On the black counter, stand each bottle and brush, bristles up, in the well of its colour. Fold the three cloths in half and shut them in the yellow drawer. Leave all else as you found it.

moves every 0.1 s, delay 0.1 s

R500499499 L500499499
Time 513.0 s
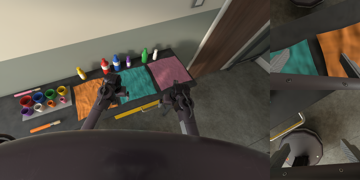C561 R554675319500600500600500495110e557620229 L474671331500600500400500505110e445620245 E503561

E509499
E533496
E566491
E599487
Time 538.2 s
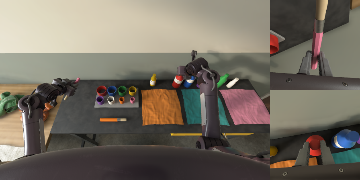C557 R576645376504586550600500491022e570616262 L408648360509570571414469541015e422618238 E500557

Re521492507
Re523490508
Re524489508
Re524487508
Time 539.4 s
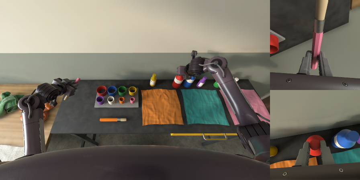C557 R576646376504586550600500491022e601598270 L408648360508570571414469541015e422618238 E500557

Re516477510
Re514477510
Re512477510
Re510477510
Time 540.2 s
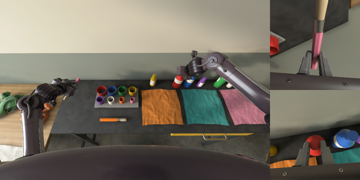C557 R576645376504587550600500491022e613579276 L407648360509570571417466544015e421618238 E500557

R500477495 L494496494507514510500
R495475493500499500500 L495496494507514510500
R490476490500498500500 L495497494507513510500
R481480488500496500500 L495497495507513511500
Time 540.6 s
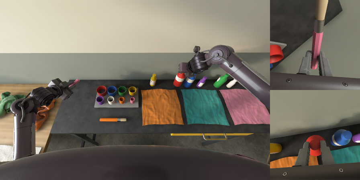C557 R575636374504587550600500492022e614576276 L406646358515564576434449556015e416615233 E500557

R472487484500494500500 L495497496507512512500
R466491482501493500500 L496497496507511512500
R466493480500492500500 L496497496508511512500
R465493480500492500500 L496497496508512512500
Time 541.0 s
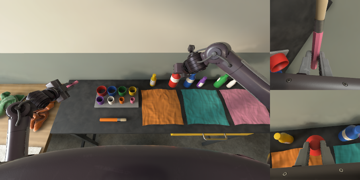C557 R565631368500586550600500499022e614576277 L404646357517559579452435559015e412613229 E500557

R465493482500492500500 L497497495507512512500
R464494485500493500500 L497497495507511512500
R463496488500493500500e487502515 L496497496507511513500e494496497
R462497491500493500500e486500517 L496498496507511513500
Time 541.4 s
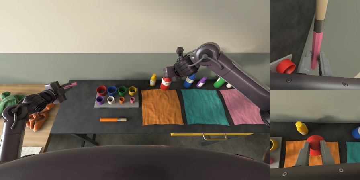C557 R547629360494587549599500512022e611578280 L402644355521553582480420557015e408610226 E500557

R462497496500493501500e482502518 L497498496508510513500
R461498498500493501500e478505519 L498498496508510513500
R461499499501494500500 L498497496507510513500
R461498500501494500500 L497497497507509514500
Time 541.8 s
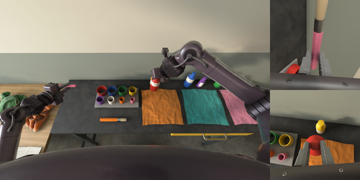C557 R530628359488587548597500523022e603579288 L401644354524548584505413549015e405608223 E500557

R462498499500494500500 L497497497508509514500
R462498499500494500500 L498498496508509514500
R462498499500493501500 L498497496507509514500
R462499499500493501500 L499497496507509514500
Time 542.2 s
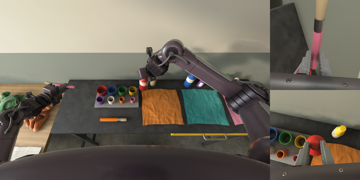C557 R513628359484587547595500532022e592581296 L399643353526544586530412536015e402605221 E500557

R462498500501494500500 L499497497508509514500
R462498500501494500500 L499498497507509514500
R462499499500494500500 L499498497507508515500
R462498499500494500500e473490513 L499497497507507515500
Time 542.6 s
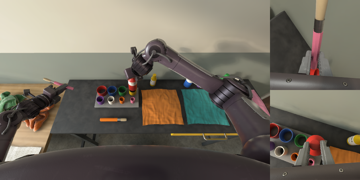C557 R495628360480587546591500541022e580582301 L398642352529541586553418521015e399602220 E500557

R463498499500493501500e474488512 L499497497507507515500
R463498500500493501500 L500498497507508515500
R463499499500494500500 L500498498507508515500
R462497499501494500500 L499497498507508515500
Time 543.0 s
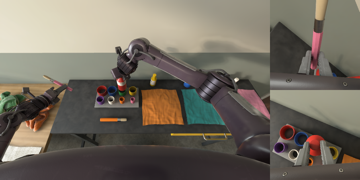C557 R478628360475587543587500550022e568579306 L398642351530538587572431506015e396599218 E500557

R462498499501493501500 L499498497507508515500
R466499499500495501500 L500498497507507515500
R474499499500497500500 L501498497507507515500
R479499498 L501497498507507516500
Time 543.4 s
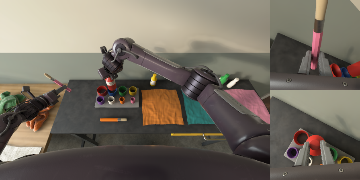C557 R462628361472587541583500556022e555577307 L397642351531536588586450490015e393596218 E500557

R481500498 L500498498507506516500
R482500499 L501498498507506516500e496496503
R483500499 L501499498506507516500
R482500498 L500499499506507516500
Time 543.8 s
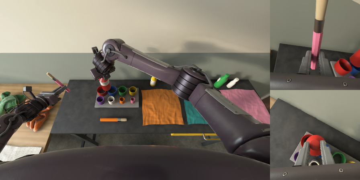C557 R454629361472587541582500557022e546575307 L397642350532535588594473477015e391593217 E500557

R482500498 L500498499507507516500
R485500499 L501498498506506513500
R490499499 L501498498504504509500
R496499498 L501498498502502506500
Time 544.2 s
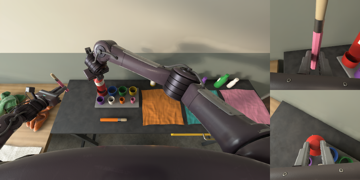C557 R446630361472587541582500557022e539573306 L397642350533534588594496467015e388590218 E500557

R500499498
hold
R501498498
hold
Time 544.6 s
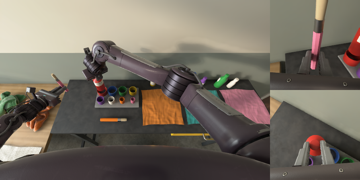C557 R445630361471587541582500557022e537573306 L397641350532534588594500465015e387589218 E500557

hold
hold
R502498498 L502499499
hold
hold
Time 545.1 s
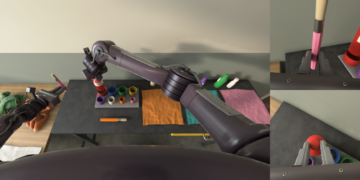C557 R445630361471587541582500557022e537573305 L397641350532534588594500466015e387589218 E500557

hold
R502501498
R502504498
R502507498
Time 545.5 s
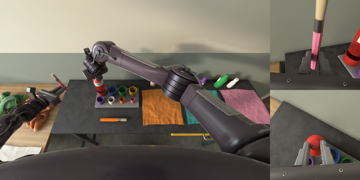C557 R445631361471587541582500557022e537573305 L397642350532534588594500466015e387589218 E500557

R502508498
R502508498
R502508499
R502509499
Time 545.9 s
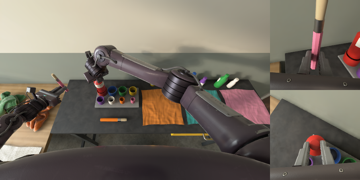C557 R445635360471587541582500557022e537575305 L397642350532534588594500466015e387589218 E500557

R502511498
R501513498e497500499
R501512499
R501509499
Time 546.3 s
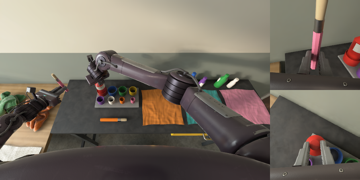C557 R445641360471587541582500557022e537576304 L397641350532534588594500466015e387589218 E500557

R502506498
R502502498
L502498498
hold
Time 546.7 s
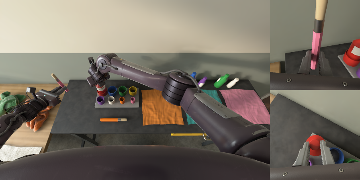C557 R446643360471587541582500557022e537577304 L397641350532534588594500466015e387589218 E500557

hold
R501499499500500500520
hold
hold
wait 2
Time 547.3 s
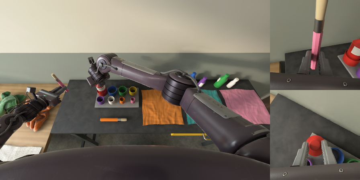C557 R445644361471587541582500557034e537577304 L397641350532534588594500466015e387589218 E500557

hold
R501499498
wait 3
R503493497500500500503
R505485495500500500507
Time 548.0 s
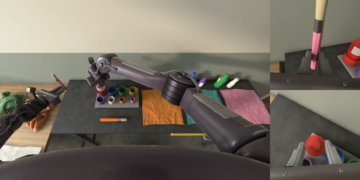C557 R445643360472587541582500557042e537577304 L397641350532534588594500466015e387589218 E500557

R508477493
R514475493500501500508
R528480495500504500500
R543488498500508500500
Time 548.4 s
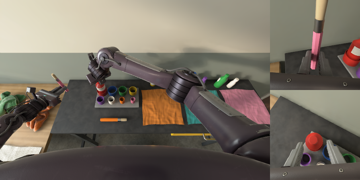C557 R450634358472587542583500556050e542577305 L397641350532534588594500465015e387589218 E500557

R552495500500509500500e537507502
R554499501500509500500e538506500
R554501501500510500500e537507496
R554501501500510500500e536506494
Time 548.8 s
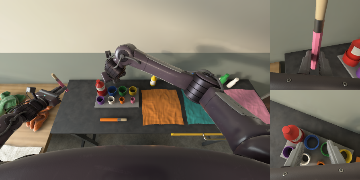C557 R469632358477586545589500546050e558580306 L397641350532534588594500465015e387589218 E500557

R553501501500509500500
R553500501500509500500
R553501501499510500500
R554501501499510499500
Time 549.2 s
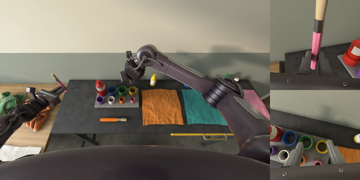C557 R495633359484586548595500531050e575583302 L397641350532534588594500466015e387589218 E500557

R554500501500509499500
R553500501500509500500e534496486
R553500501500510500500e533494485
R553500501500510500500e531495483
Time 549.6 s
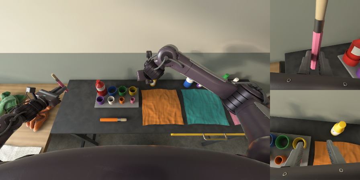C557 R518633360491587549599500517050e590583296 L397641350532534588594500466015e387589218 E500557

R553500501500509500500e530494482
R553501500500509500500
R553500501500510500500
R553500501500510500500
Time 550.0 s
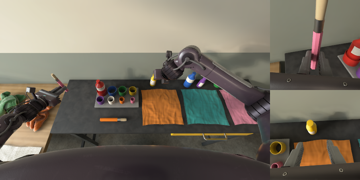C557 R541633361499587550600500503050e604580287 L397641350532534588594500466015e387589218 E500557

R553500501500509500500
R554500501500509500500
R553501501500510500500
R552501503500509500500
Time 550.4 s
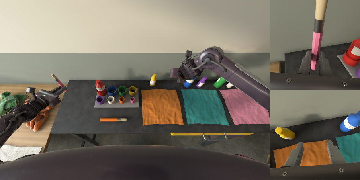C557 R564634362506587550599500488050e614576278 L397641350532534588594500466015e386589218 E500557

R549502507500507500500e513488486
R545503512500504500500e510489490
R541504516
R537506518501501500497
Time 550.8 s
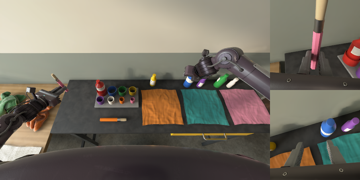C557 R584635366510587549598500479050e620571271 L396641351532534588594500466015e386589219 E500557

R529509518
R521513516 L500499499
R512516513
R505516510
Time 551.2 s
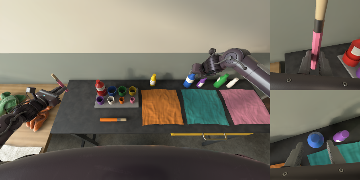C557 R596640374510587549598501479047e620571271 L396641350532534588594500466015e386589219 E500557

R501513507500500499495
R501508504
R501503502
hold
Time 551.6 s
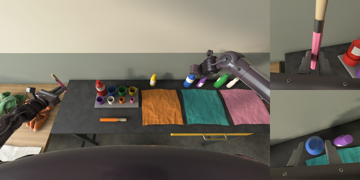C557 R597646377511587549598500479042e618574273 L396641350532534588594500466015e386589218 E500557

hold
R500499498500500500494
hold
R500499499500500500494
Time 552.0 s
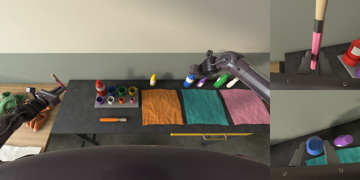C557 R597646377511587549598500479036e618574273 L396641350532534588594500466015e386589219 E500557

hold
R500499499500500500494
hold
R500499499500500500494
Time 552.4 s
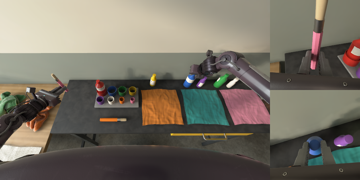C557 R597646377511587549598500479024e618574273 L396641350532534588594500466015e386589218 E500557

hold
R500500499501500501494
hold
R500499498500500500494
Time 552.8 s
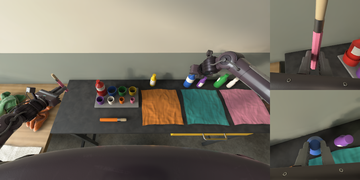C557 R597646377511586549598500479022e618574273 L396641350532534588594500466015e386589219 E500557

hold
R501499499
R501498499
R501493498
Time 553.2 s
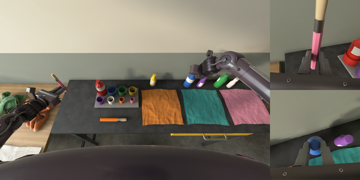C557 R597646377511587549598500479022e618574273 L396641350532534588594500466015e386589218 E500557

R500485496
R498476493
R494472489500499500500
R485474479500496500500
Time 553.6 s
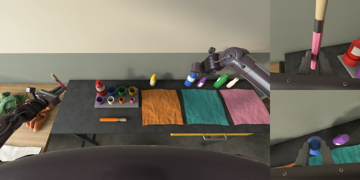C557 R596640376511587549598500479022e619572272 L396641350532534588594500466015e386589218 E500557

R473479470500493500500
R464485467500492500500e507493491
R458489472500492500500e503497498
R453494480500491500500e496504507
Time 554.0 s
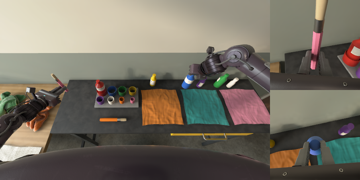C557 R583630364506587550599500489022e623568268 L396641350532534588594500466015e386589219 E500557

R449497488500491500500e490510515
R448498494500491500500
R448498497500492501500
R448498497500492501500
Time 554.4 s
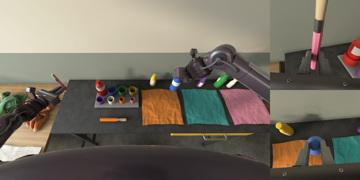C557 R562629359499587550600500502022e619571273 L396641351532534588594500466015e386589219 E500557

R448499497500492500500
R448499498501492500500
R448499498501491501500e472507525
R449499498500491501500e473497527
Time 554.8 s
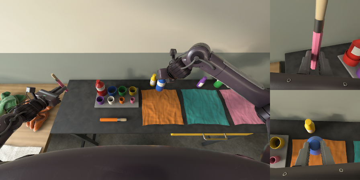C557 R538629359493586550599500514022e608577284 L397641350532534588594500466015e386589218 E500557

R449498499500491500500e471497527
R449498500500490500500e467500524
R449499500500490500500e466502521
R449498501500490501500
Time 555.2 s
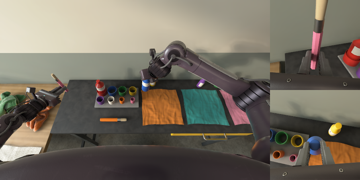C557 R516629359486587548596500529022e595577295 L397642350532534588594500466015e387589218 E500557

R449498500500490501500
R449498500501490500500
R449499500501490500500
R449499500500490500500
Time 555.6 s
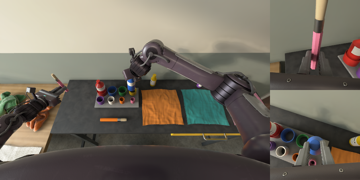C557 R495629360480587546591500541022e580578303 L397642350532534588594500466015e387589218 E500557

R451499500500490501500
R461499499e468495507
R471500498501498500500e473495505
R476501499e475496503
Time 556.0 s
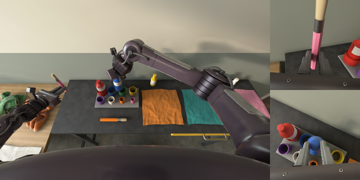C557 R473630360474587542585500552022e564577307 L397641350532534588594500466015e387589218 E500557

R478502498500500501500e476496502
R483501498e481497501
R488500499
R495499499
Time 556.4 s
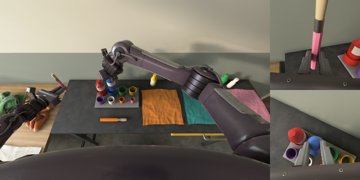C557 R464631360474587542585500553022e555575308 L397641350532534588594500466015e387589218 E500557

hold
hold
hold
R501502499
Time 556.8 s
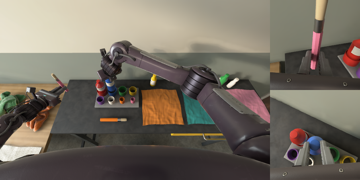C557 R463631360473586543585500553022e554575308 L397641350532534588594500466015e387589218 E500557

R501506499
R501508498
R501509498
R502511498
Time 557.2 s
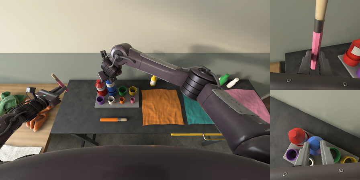C557 R463634360473587543585500553022e554576307 L397641350532534588594500466015e387589218 E500557

R502512499
R501514499
R501514499
R501511498
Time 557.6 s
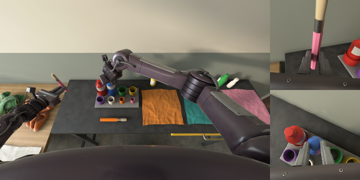C557 R463641361473587543585500553022e554578306 L397641350532534588594500466015e387589218 E500557

R501507498
R501503499
R501500499
R502500499500500500500
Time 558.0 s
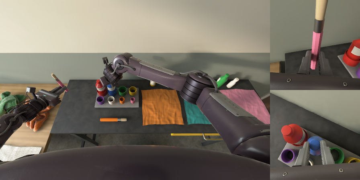C557 R463644361473586543585500553022e554580306 L397641350532534588594500466015e387589218 E500557

hold
R502500499500500500520
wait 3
R501500499
hold
